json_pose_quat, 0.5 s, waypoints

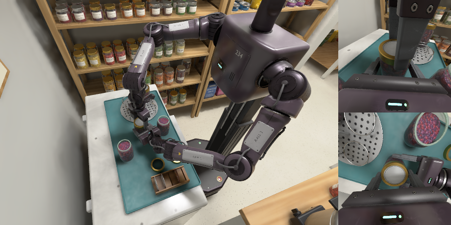R 506 -95 975, 0 0 -100, -47 88 0, 73. L 504 -95 925, 27 -90 -34, -96 -28 0, 75. Base. Camera 599 457 1729, -27 -58 -77, -93 35 7
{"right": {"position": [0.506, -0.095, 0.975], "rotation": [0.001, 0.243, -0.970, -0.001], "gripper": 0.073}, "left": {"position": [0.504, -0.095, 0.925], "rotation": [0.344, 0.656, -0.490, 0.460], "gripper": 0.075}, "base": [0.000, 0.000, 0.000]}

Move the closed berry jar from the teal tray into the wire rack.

{"right": {"position": [0.505, -0.096, 0.980], "rotation": [0.001, 0.233, -0.972, -0.001], "gripper": 0.064}, "left": {"position": [0.504, -0.090, 0.928], "rotation": [0.338, 0.661, -0.483, 0.464], "gripper": 0.088}}
